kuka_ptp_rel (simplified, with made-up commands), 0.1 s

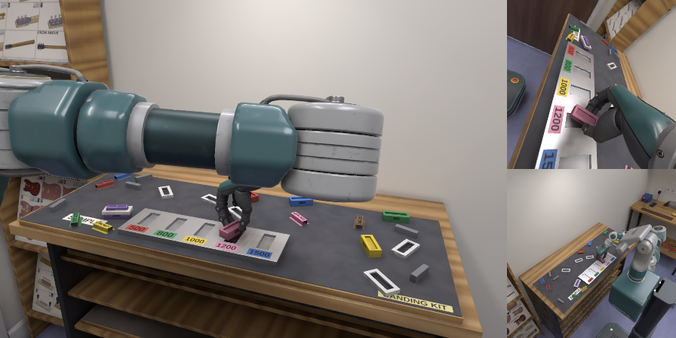R joints 82 82 -100 108 114 -48 -57, 435 -276 50, 1 0 -100, 37 93 0, 22, tips 15 27 124, 23 65 125, 6 65 125, -10 40 62, -21 40 56. Torso joints 711. Base. Camera -243 -544 456, 89 30 -36, 32 -95 1

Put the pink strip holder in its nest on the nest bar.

GRIP(7.3)
SET_ring({ring_x 0.0, ring_y 0.0, ring_z -1.6})
